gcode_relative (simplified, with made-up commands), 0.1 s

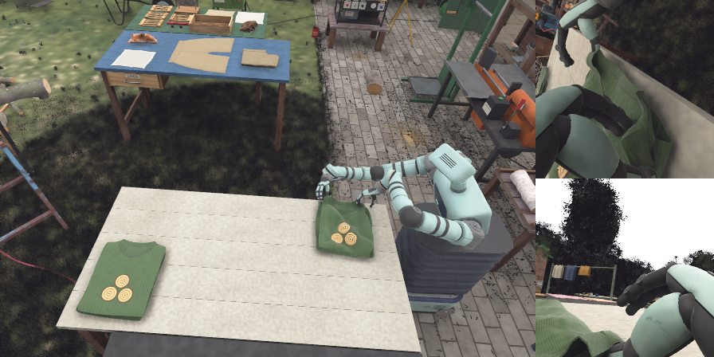R 741 -37 52, -1 90 -44, 66 34 67, 45, tips 12 11 105, 18 68 106, 3 68 105. L 525 -17 46, 0 31 -95, -99 13 4, 45, tips 13 -11 104, 18 -68 105, 4 -69 105. Base. Camera 1041 1086 1372, 0 -69 -73, -100 -4 4

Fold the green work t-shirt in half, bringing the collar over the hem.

T1 G91 G1 X0.0 Y-0.4 Z0.5 A0.0 B0.0 C0.0 S45.7
T2 G91 G1 X-0.1 Y0.0 Z0.5 A0.0 B0.0 C0.0 S45.7
